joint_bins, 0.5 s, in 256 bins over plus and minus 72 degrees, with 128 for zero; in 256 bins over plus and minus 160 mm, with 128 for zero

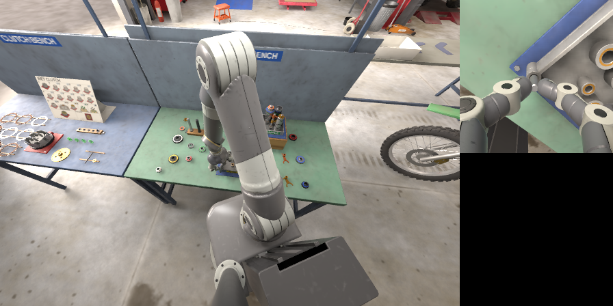R joints -9 33 1 134 -23 15 96, 427 51 74, 1 -6 -100, 32 -95 6, 5, tips 0 -17 175, 30 95 177, 0 11 177, -30 95 176. Torso joints 916. Base. Head -19 58. Camera 6 135 892, 51 -18 -84, -33 -95 0

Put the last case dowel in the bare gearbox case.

126 132 126 127 129 125 130 0 128 128 128 128 128 128 128 128 128 128 128 128 128 128 128 128 128 128
